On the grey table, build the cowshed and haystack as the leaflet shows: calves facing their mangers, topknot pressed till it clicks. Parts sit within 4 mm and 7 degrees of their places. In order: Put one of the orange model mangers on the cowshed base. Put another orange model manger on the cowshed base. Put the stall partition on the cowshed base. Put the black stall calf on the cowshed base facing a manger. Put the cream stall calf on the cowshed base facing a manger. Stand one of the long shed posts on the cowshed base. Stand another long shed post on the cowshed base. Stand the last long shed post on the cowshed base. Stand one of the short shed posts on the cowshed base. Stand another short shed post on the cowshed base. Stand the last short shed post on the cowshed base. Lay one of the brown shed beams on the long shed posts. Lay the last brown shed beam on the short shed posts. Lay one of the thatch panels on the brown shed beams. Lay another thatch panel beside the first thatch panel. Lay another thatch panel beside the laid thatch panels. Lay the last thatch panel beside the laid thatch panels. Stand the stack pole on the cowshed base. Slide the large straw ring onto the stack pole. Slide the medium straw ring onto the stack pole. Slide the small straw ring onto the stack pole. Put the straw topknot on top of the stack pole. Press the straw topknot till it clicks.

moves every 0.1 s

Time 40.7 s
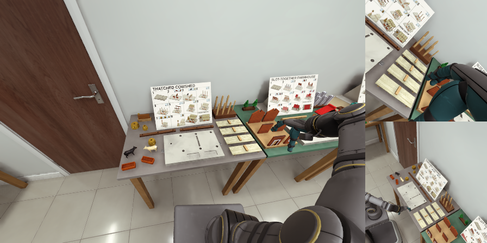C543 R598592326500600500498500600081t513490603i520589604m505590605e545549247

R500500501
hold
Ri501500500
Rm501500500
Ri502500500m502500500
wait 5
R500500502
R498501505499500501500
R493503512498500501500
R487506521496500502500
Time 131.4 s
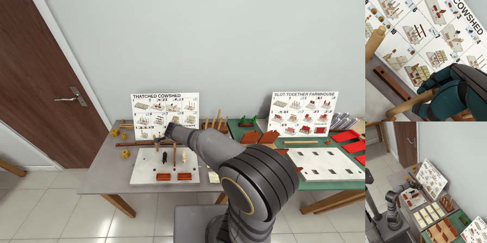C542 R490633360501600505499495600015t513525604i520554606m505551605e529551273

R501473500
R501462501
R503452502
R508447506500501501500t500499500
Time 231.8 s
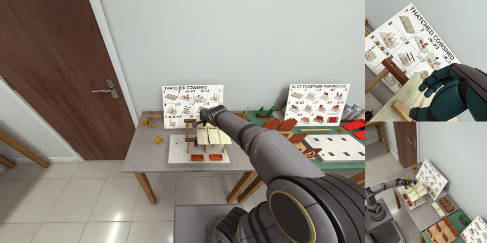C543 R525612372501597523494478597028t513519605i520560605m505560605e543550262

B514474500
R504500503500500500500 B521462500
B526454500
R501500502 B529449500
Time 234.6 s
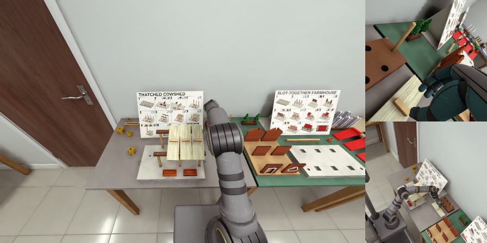C542 R563641392500600500600500507026t513520605i520559605m505559605e529569313

hold
hold
hold
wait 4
R500499499
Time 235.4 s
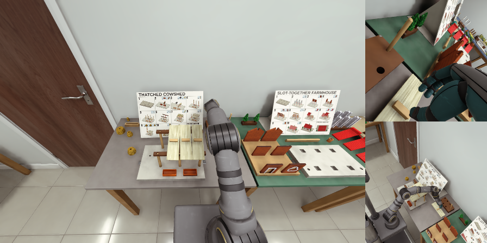C542 R565643393500600500600500501026t513520605i520559605m505559605e530571316

hold
hold
hold
R501506500
R501515499
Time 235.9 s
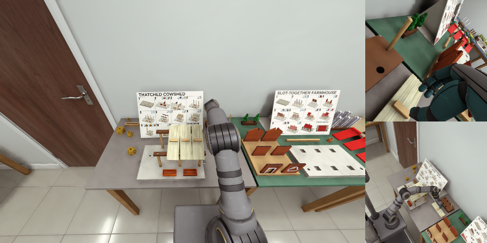C542 R565643393500600500600500501026t513520605i520559605m505559605e529571316

R501528498
R501538496t500503500i500498500m500498500
R501537497t500505499m500498499
R501530498t500503500m500498500
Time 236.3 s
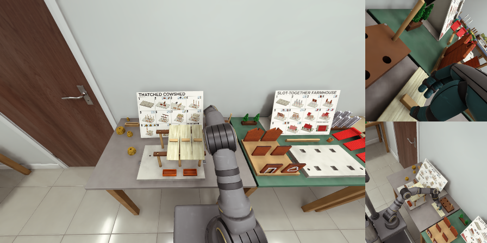C542 R565653392500600499600500501023t513522605i520557605m505557605e529574318

R501517499t500505500i500495500m500495500
R501508500501501501500
Rt500504500i500495500m500495500
Rt500504500i500495500m500495500
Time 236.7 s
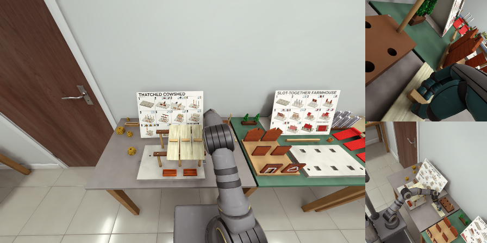C542 R565657392500600500600500501014t513526605i520553605m505553605e528576319

R500500500500500500500t499504500i500495500m500495500
Ri500495500m500495500
Rt500504499i499499499m500499499
Rt501510496i499497498m500497497
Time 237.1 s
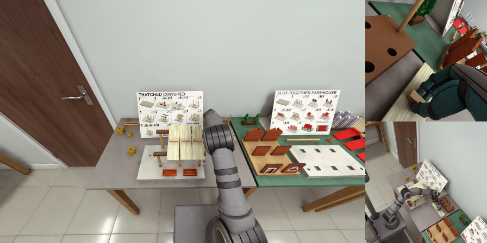C542 R565657392500600500600500501010t513527605i521549606m505549606e528576319

Rt502517493i498494497m500494496
Ri499492498
Ri499492498m499493497
Rt501514495
